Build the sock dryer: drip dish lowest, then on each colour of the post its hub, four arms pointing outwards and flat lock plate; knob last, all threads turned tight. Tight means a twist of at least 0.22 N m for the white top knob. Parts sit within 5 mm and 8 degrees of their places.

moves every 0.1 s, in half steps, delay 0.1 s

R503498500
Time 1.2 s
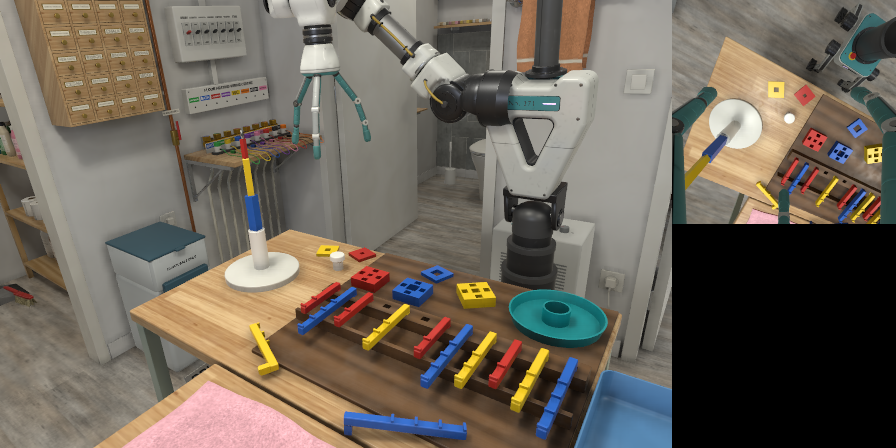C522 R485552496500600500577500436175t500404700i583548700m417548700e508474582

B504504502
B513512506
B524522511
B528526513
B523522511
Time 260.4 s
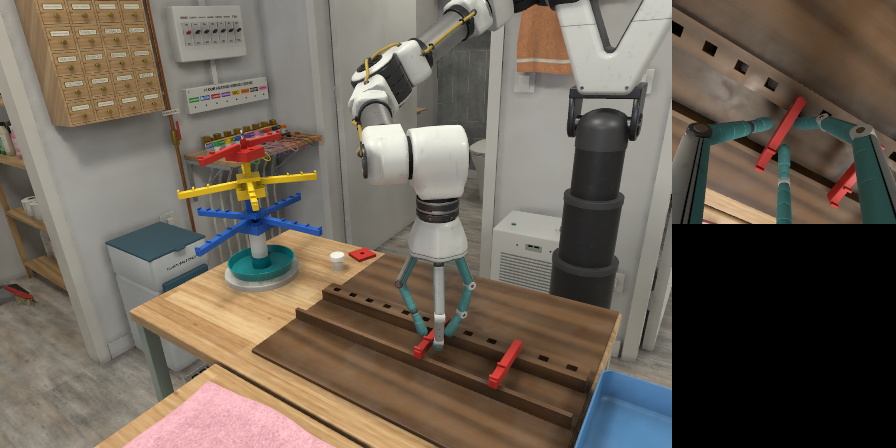C522 R526611399500600501579500439031t500478700i518510700m480512699e516522486

Rt500505500i495498500m503498500
Rt500505500i495497500m503498500
Rt500505500i496497500m503498500
Rt500505500i495497500m503498501
Rt500500499i500499500m503498501
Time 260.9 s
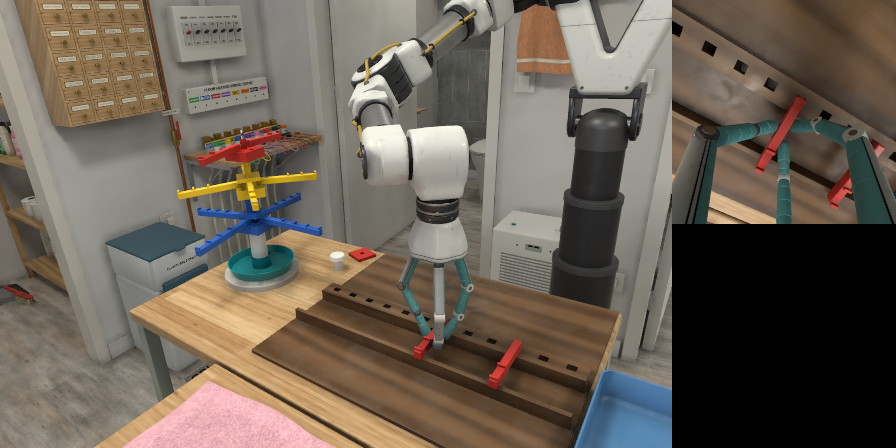C522 R526611399500600501579500439018t500485700i512507700m485509699e516523486

Rt500499499m504498500
Rm505497499
Rm505497499
Rm505497500
Rt500505499i492495497m505497498
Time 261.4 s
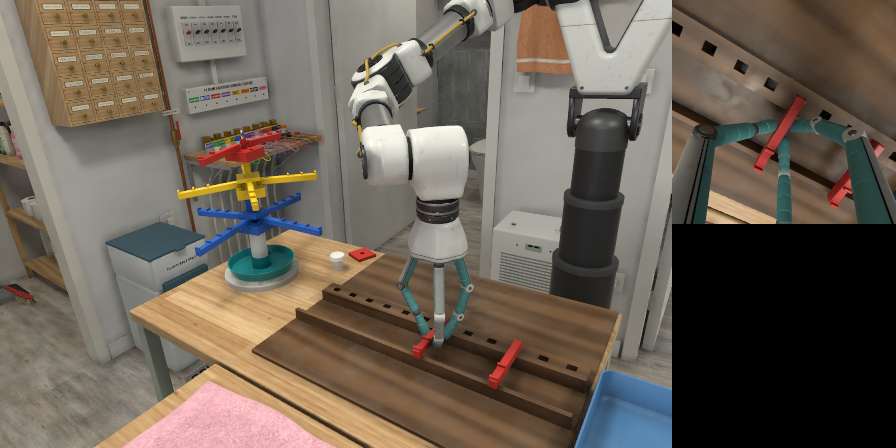C522 R526611399500600501579500439015t500484699i512507700m490506700e516523486

Rt500516494i480488491m517490492
Rt500525490i470482484m527483485
Rt500528488i473481485m527481484
Ri476480486m525480485
hold
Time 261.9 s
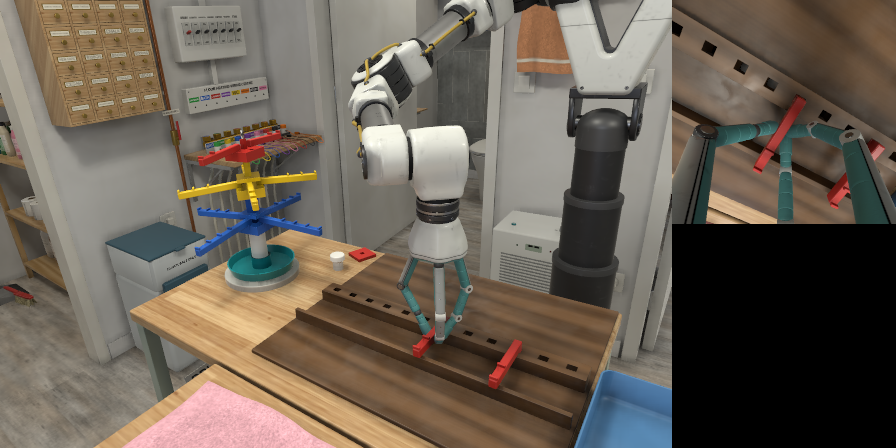C522 R526611399500600501579500439005t500486698i504505697m496505697e516523486

R502494501t500525490i477480487m524479486
R502480501i477479487m523479486
R502462501
R498446506500496500500
R490438515500490500500i479479487m522478486
R472432536502476501500
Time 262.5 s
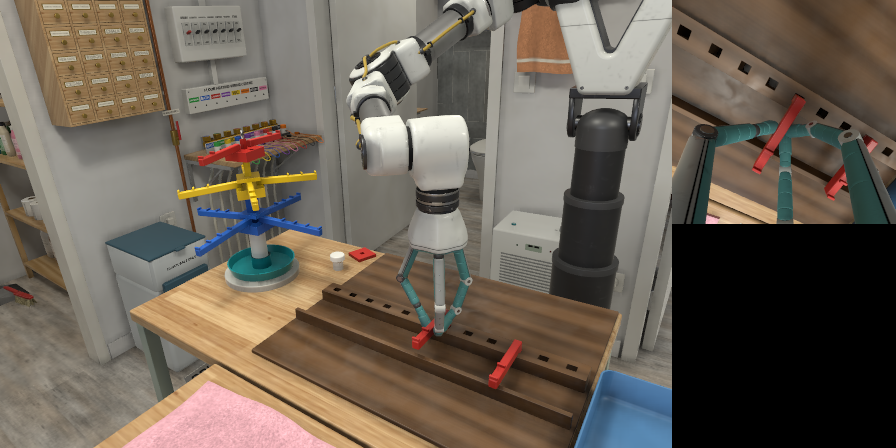C522 R526605399500600501580500440005t500486698i504505698m496504697e514520487

R453430557502462501500
R434422578502448501500
R424414590502438501500t500527489i480479487m521478486
R419408597502432501500
R416406597502430501500
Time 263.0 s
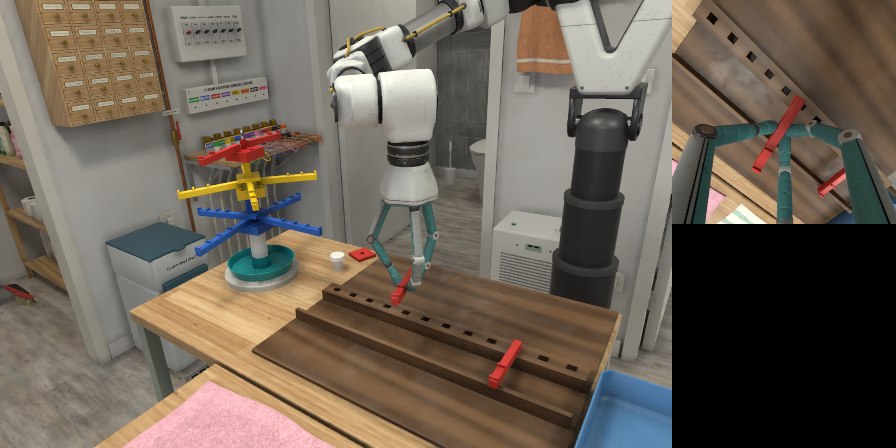C522 R515591411499600501593501465005t500485698i504504697m496504697e506512499

R417408600502432501500i481478488m520478487
R416408597502432501500
R418408598502432501500
R418406598502430501500
R418408598500430503500t500528488i483479488m519478487
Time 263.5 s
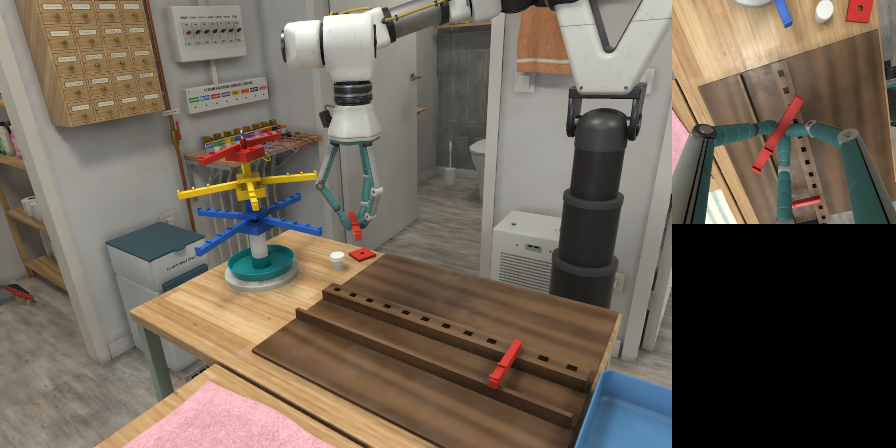C522 R494570434498600500598502520005t500485698i504503697m496503697e498497525

R418406598500430503500
R418406598500432503500
R416406597500432503500i484479489m518478488
R418408598500432503500
R417410595499432502500
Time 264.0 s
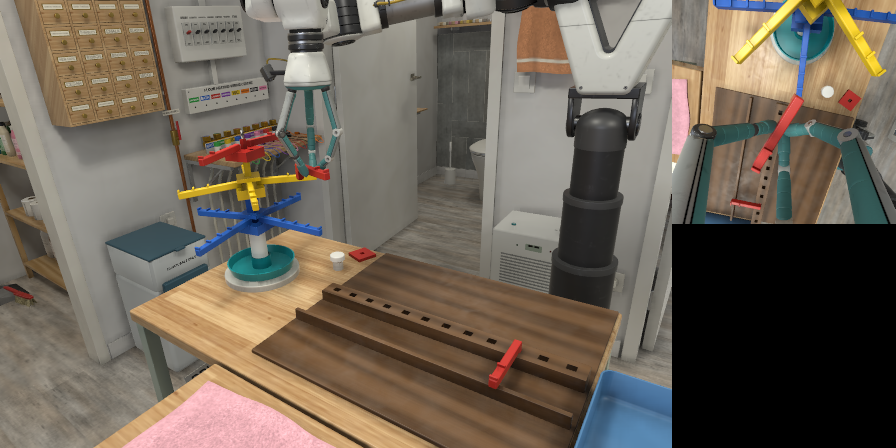C522 R476551455496600498576504565005t500484698i504503697m496503697e499487544

R424426588499440502500t500529488i485479489m516478488
R431444575499452502500
R444476555502468501500
R456496537t500530488i486479490m515477488
R475508519
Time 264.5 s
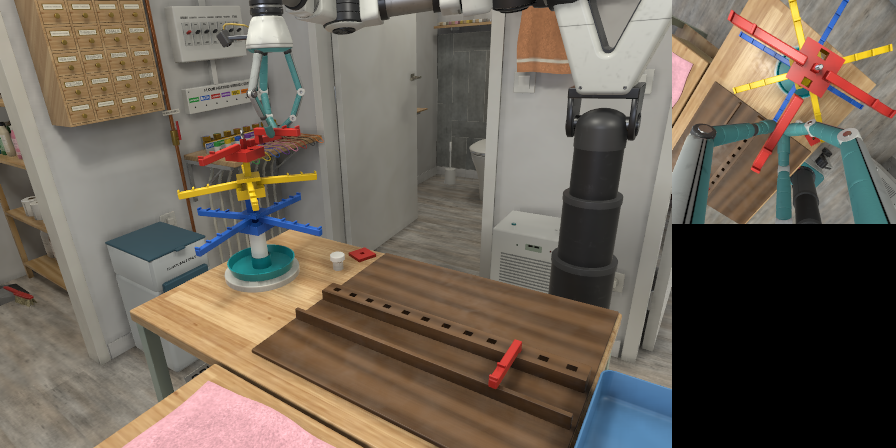C522 R460539471497600496547505588005t500484698i505502697m496502697e501483553

hold
Ri487478491m515477489
hold
hold
hold
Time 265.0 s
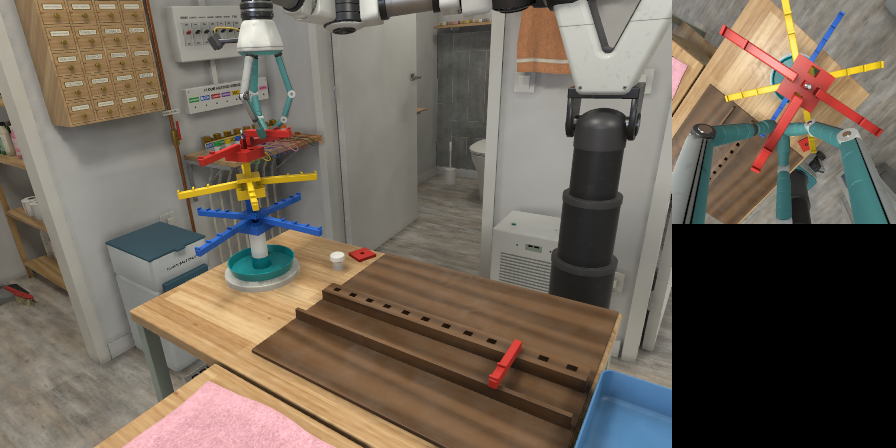C522 R457540473497600497546504589005t500484698i505502698m496502697e501483553

hold
hold
R506496499
hold
R504496498
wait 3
R506500502502502501500
R505502504503504502500
